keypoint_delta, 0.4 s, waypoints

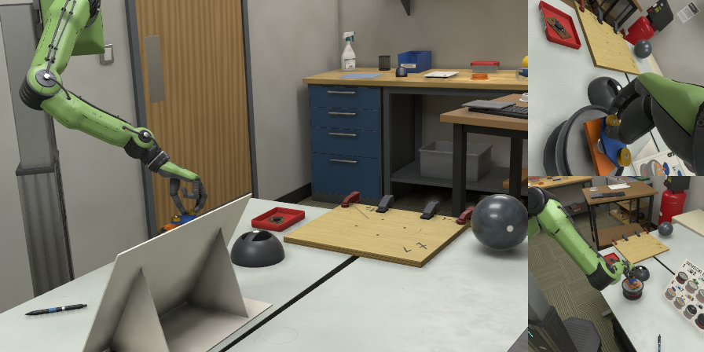R -230 562 1831, 10 97 -23, 99 -7 12, 18, tips 16 30 124, 24 62 125, 7 63 124, -10 40 63. Base. Camera 1446, -1 25 97, 100 5 0

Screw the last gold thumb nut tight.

R514497469495505574455510536t500508498i499496499m499496499r500500495 B500500500
